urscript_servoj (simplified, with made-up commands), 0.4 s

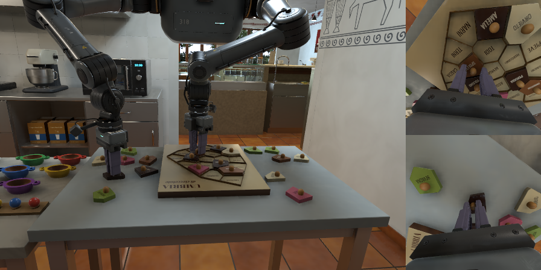R joints 71 48 -111 96 -55 -16 7, 405 -287 29, 0 0 -100, -78 -63 0, 14. L joints 70 2 -115 97 -67 -23 135, 284 -28 47, 0 0 -100, 77 64 0, 33. Torso joints 667. Base. Camera 1106 -99 349, -95 10 -29, 10 99 3
right: servoj([1.2316, 0.8443, -1.9443, 1.6837, -0.9607, -0.2862, 0.1165])
right: rq_move(217)
left: servoj([1.2181, 0.0321, -2.0002, 1.7008, -1.1735, -0.4032, 2.3515])
left: rq_move(166)
set_torso([0.667])
set_base([0.000, 0.000, 0.0000])

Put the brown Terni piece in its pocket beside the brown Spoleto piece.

right: servoj([1.2719, 0.8705, -1.9181, 1.7800, -1.0339, -0.2991, 0.1897])
right: rq_move(228)
left: servoj([1.2415, 0.0609, -1.9809, 1.7658, -1.2059, -0.4018, 2.3863])
